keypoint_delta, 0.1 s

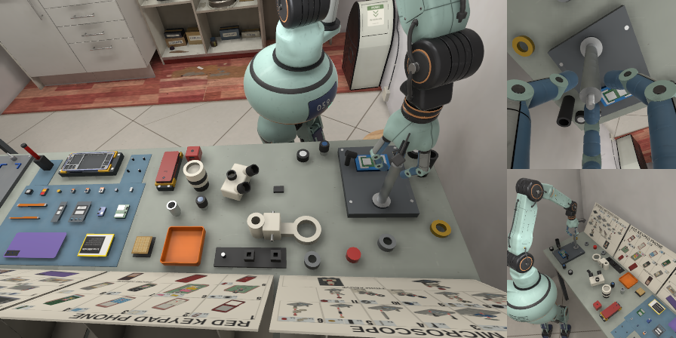R 245 519 381, 0 100 0, -45 0 89, 32, tips 0 -24 146, 21 11 147, -21 13 146. Base. Camera 1514, -10 79 61, 99 13 0

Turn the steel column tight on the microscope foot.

R500500500502500495498500503t500499500i503502500m498501500 B500500500
